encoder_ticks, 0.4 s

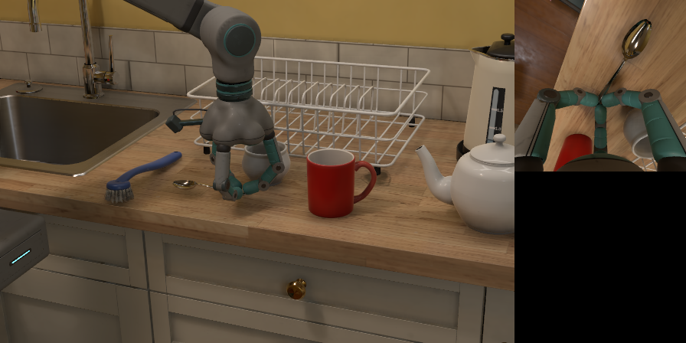R joints -46 15 16 90 2 57 -43, 452 361 924, 0 3 -100, 2 100 3, 8, tips 0 -14 161, 11 7 160, -11 7 160. Camera 1008 -841 1505, -37 85 -38, 92 39 -3
1523,2218,2232,3075,2067,2700,1555,8,0,-14,161,11,7,160,-11,7,160

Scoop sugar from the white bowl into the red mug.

1498,2192,2215,3068,2009,2715,1615,0,0,-13,159,9,5,158,-8,5,158
